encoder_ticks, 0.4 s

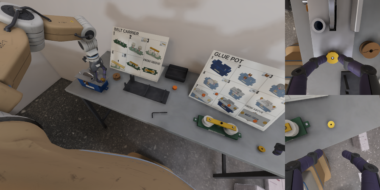R joints -41 133 13 127 -44 -9 -96, 338 -430 984, 20 -14 -97, -40 -91 5, 39, tips 0 -28 146, 0 28 146. L joints 99 42 -126 61 -66 20 -67, 454 463 939, 0 -1 -100, 100 3 0, 21, tips 0 19 145, 0 -19 146. Torso joints 577. Base. Head 23 53. Camera 86 28 1439, 56 24 -80, 39 -92 0
1582,3562,2193,3492,1544,1946,954,39,0,-28,146,0,28,146,3175,2528,617,2745,1301,2274,1289,21,0,19,145,0,-19,146,577,0,0,2048,2308,2648

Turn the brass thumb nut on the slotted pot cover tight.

1584,3562,2194,3491,1543,1948,954,40,0,-29,146,0,28,146,3192,2520,574,2750,1324,2295,671,6,0,6,140,0,2,137,576,0,0,2048,2307,2648
